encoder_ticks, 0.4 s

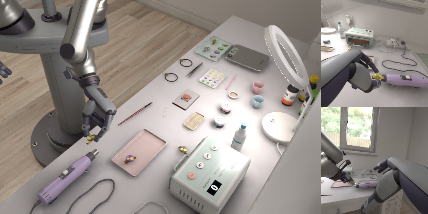R joints 10 29 124 124 47 -141, 510 -81 218, 32 66 -68, 85 12 51, 106, tips 16 -12 136, 28 115 137, 5 116 138, -18 116 134. L joints -10 52 93 68 -36 -2, 661 158 77, 54 -38 -75, -48 -87 9, 1, tips 16 -33 137, 24 -69 138, 5 -31 84, -11 -27 73. Camera 1302 221 835, -69 15 -71, 18 98 4
2164,2381,3460,3457,2582,448,106,16,-12,136,28,115,137,5,116,138,-18,116,134,1934,2638,3111,2824,1636,2030,1,16,-33,137,24,-69,138,5,-31,84,-11,-27,73

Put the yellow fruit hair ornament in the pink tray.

2163,2381,3460,3458,2581,448,106,16,-12,136,28,115,137,6,116,138,-18,116,134,2018,2628,3067,2872,1621,1998,0,18,-43,134,23,-59,135,5,-31,80,-11,-28,70
